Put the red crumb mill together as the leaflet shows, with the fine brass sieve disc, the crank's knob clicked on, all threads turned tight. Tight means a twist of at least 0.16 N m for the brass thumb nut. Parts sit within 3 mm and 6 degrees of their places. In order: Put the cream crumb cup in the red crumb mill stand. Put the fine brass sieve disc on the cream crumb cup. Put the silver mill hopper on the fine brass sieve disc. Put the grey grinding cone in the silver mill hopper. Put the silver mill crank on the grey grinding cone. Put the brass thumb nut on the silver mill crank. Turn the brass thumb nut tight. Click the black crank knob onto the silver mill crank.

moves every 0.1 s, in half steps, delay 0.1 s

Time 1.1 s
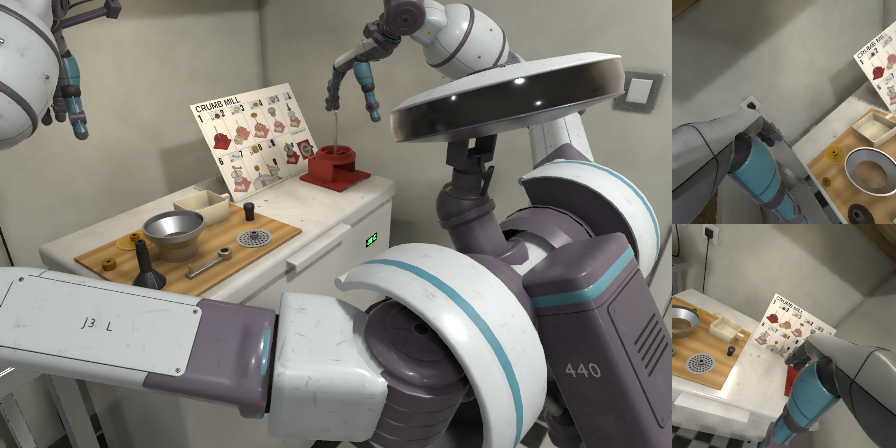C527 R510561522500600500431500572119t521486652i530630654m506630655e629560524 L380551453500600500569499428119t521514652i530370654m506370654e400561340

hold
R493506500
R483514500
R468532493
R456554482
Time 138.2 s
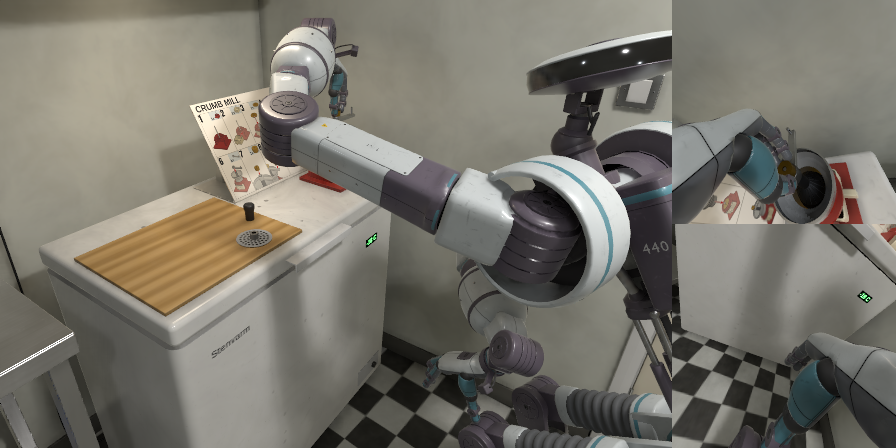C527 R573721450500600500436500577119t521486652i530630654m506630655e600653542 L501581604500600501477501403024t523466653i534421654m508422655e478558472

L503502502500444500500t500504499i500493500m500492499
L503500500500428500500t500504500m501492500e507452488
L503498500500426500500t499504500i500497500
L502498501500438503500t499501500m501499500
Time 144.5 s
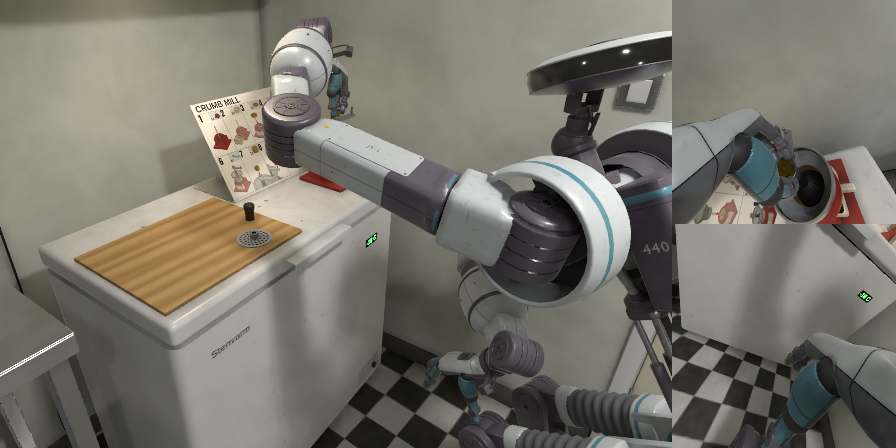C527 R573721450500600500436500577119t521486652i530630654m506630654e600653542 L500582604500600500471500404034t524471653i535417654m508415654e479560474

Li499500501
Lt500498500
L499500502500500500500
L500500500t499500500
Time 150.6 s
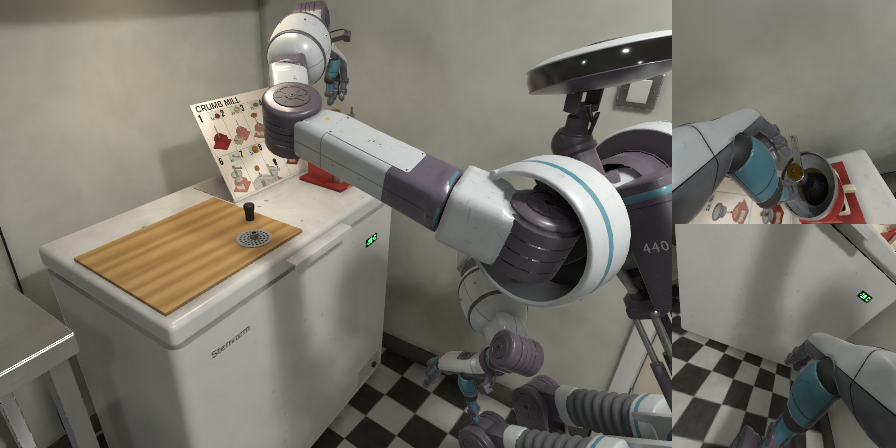C527 R573721450500600500436500577119t521486652i530630654m506630655e600653542 L498571601500600501466501406040t522473653i534412655m509412654e478554471

L430520410500496500500e450516410
Re497504500 L433532413498496499500
L436538415498494499500
L438534416498494499500
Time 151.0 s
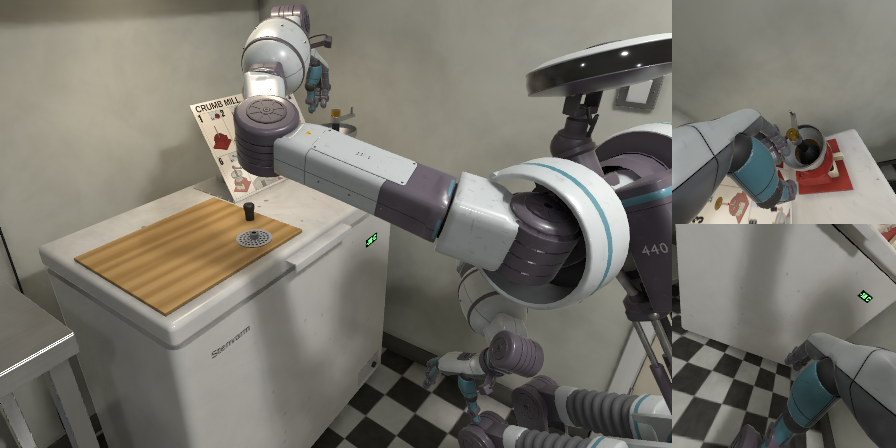C527 R573722450500600500436500577119t521486652i530630654m506630655e600654542 L484574582500600501469501405040t522473653i534412655m509412654e468557452

L438546416498494499500
L438546419498494499500
L438550419498494499500e477530411
L440550420498494499500e482526414
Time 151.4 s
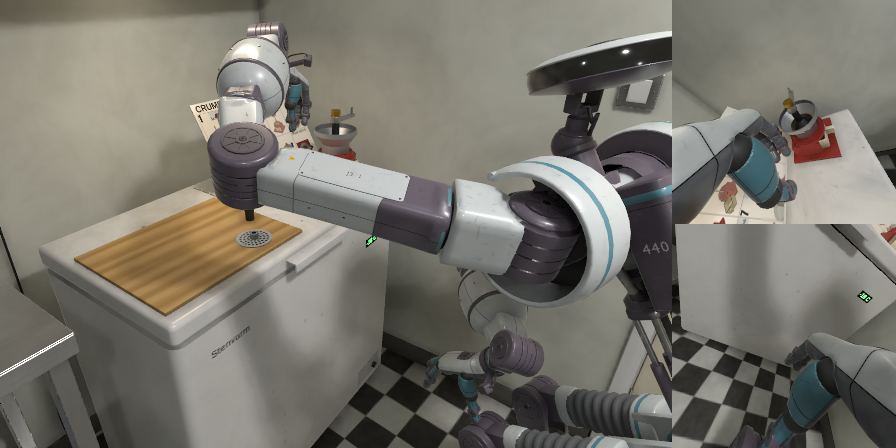C527 R573721450500600500436500577119t521486652i530630654m506630655e600653542 L471583564500600501474501404040t522473653i534412655m509412654e461565433

L440552420498494499500e486528415
L441556421e489534417
L440556423500496500500e494526418
L443564425500494500500
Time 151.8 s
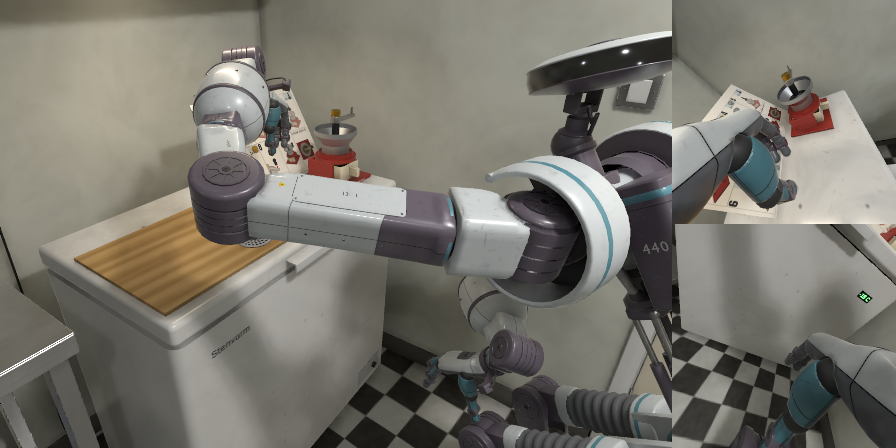C527 R572721450500600500436500577119t521486652i530630654m506630654e600653542 L459593547500600501477501403040t522473653i534412655m509412654e458571415

L445560427500494500500
L450570433
L456568445498498499500
L470558463
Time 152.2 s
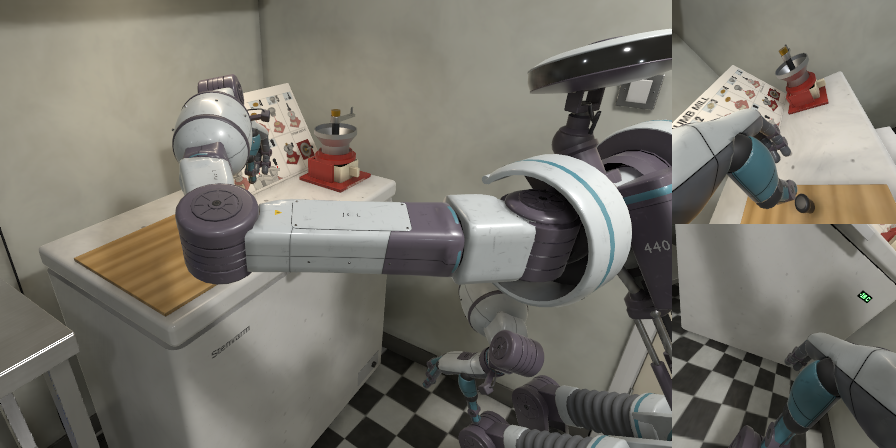C527 R573721450500600500436500577119t521486652i530630654m506630655e600653542 L447607531500600501481501402040t522473653i534412655m509412654e458577398

L486540482499498502500
L496520495
L500508500
L500502500
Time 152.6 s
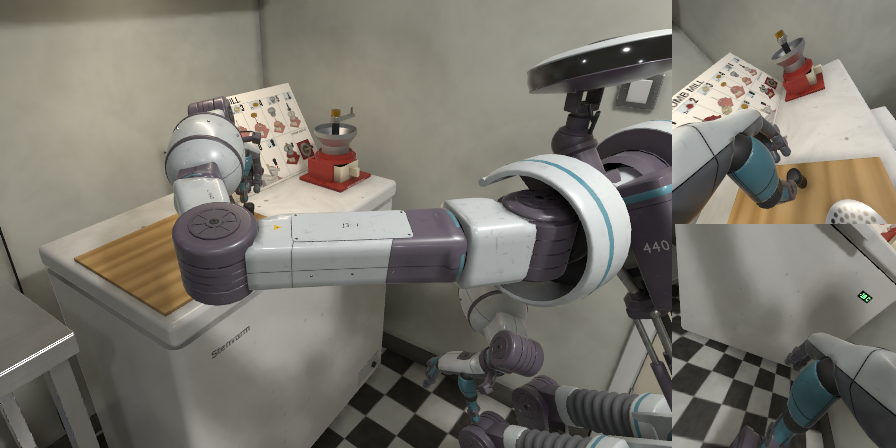C527 R573721450500600500436500577119t521486652i530630654m506630655e600653542 L443616526500600500482500402040t522473653i534412655m509412654e458581393

hold
hold
L501508498
L501520496500498497500
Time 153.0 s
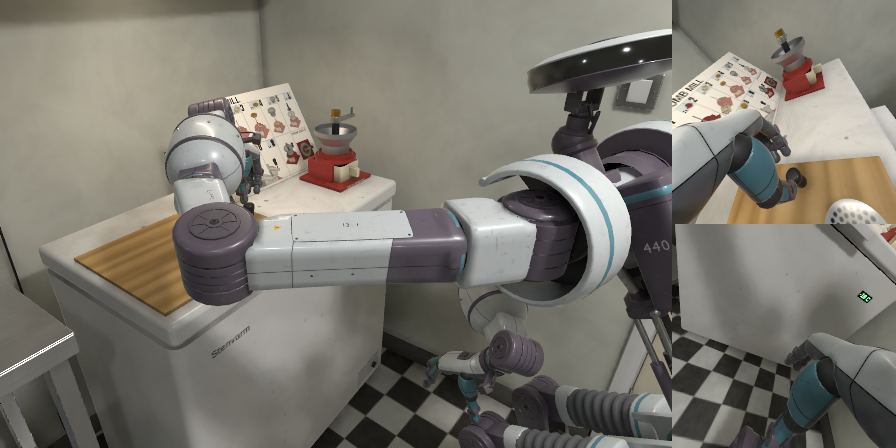C527 R573721450500600500436500577119t521486652i530630654m506630655e600653542 L443617526500600500482500402040t522473653i534412655m509412654e458581393

L499536494e500504493
L498550496e500506493
L500548500
L502538501
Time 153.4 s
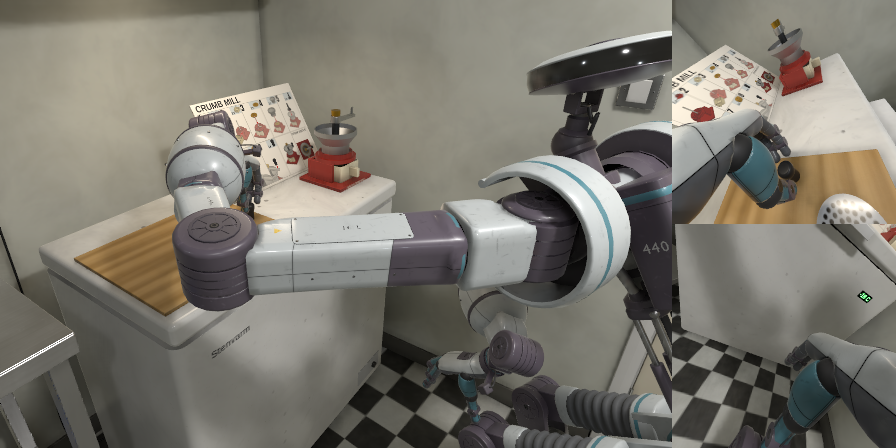C527 R572721450500600500436500577119t521486652i530630654m506630655e600653542 L443625525501600500483500401040t522473653i534412655m509412654e458582391

L500520500
L500508500
hold
hold
Lt500499500i500501500
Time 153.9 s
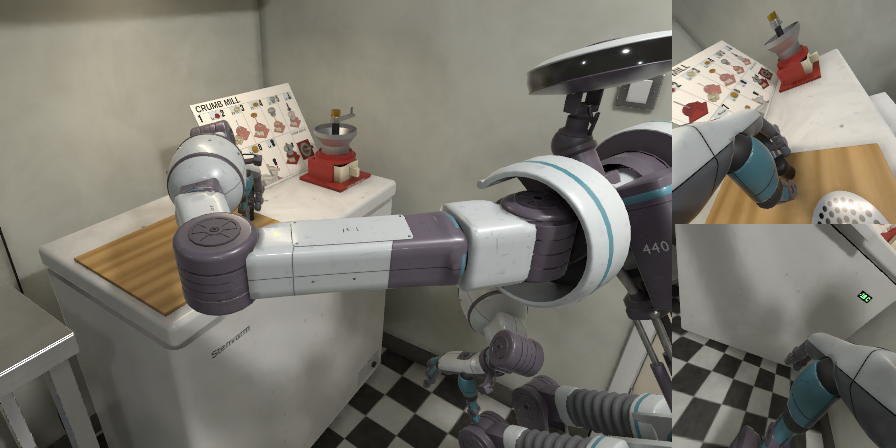C527 R573721450500600500436500577119t521486652i530630654m506630655e600653542 L443629525501600500483500401040t522473653i534412655m509412654e458584391

Lt500496500i500504500m500504500
Lt500495500i500505500m500505500
Li500505500m500505500
Lt500496500i500505500m500505500
Li500505500m500505500
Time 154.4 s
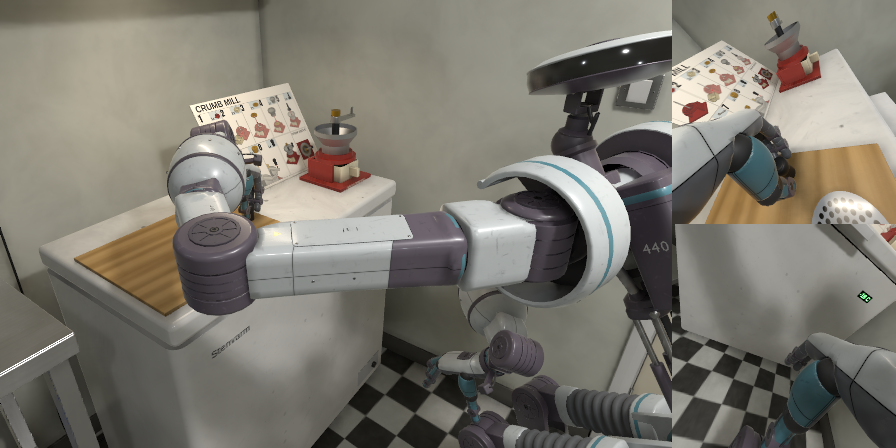C527 R573721450500600500436500577119t521486652i530630654m506630655e600653542 L443629525501600500483500401030t522468653i534417655m509417654e458584391

Lt500497500i500505500m500505500
Lt499497500i500505500m500505500
Lt499496500i500505500m500505500
Lt500496500i500506500m500502500
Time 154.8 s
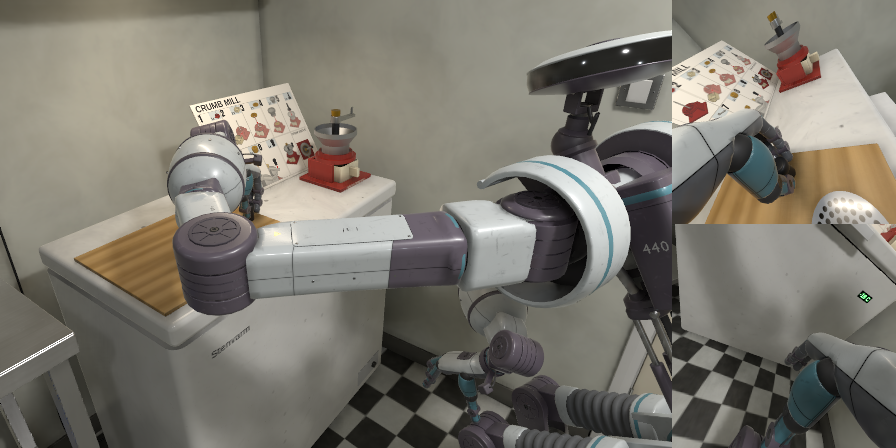C527 R573721450500600500436500577119t521486652i530630654m506630655e600653542 L443629525501600500483500401020t521464653i534424655m509423655e458584391

Lt500499500i500506500m500499500
Lt500498499i500502499m500502499
Lt501487496i498505497m500508497
Lt502479493i498509496m500512495
